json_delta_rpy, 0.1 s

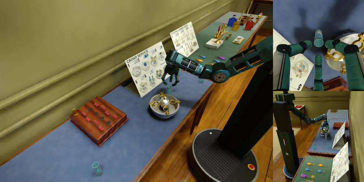R 326 -431 134, 0 0 -100, 79 61 0, 37, tips 0 -27 152, 23 13 152, -23 14 153. Base. Camera 943 159 788, -38 -65 -66, -84 54 -4

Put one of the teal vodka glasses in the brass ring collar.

{"arm": {"position": {"x": -0.1, "y": 0.0, "z": -8.0}}}
